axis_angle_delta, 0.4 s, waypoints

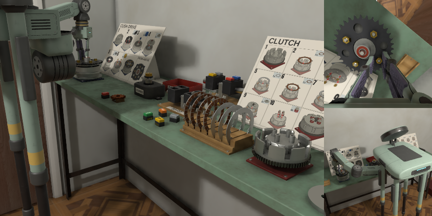R 533 486 110, 0 1 -100, -54 84 1, 20. Base. Camera -90 -1032 356, 57 76 -31, 81 -59 1

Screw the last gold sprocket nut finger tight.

position: -0.2 0.1 0.0; rotation: -0.01 -0.01 1.00 24.9; gripper: 2.0
base: 0.0 0.0 0.0
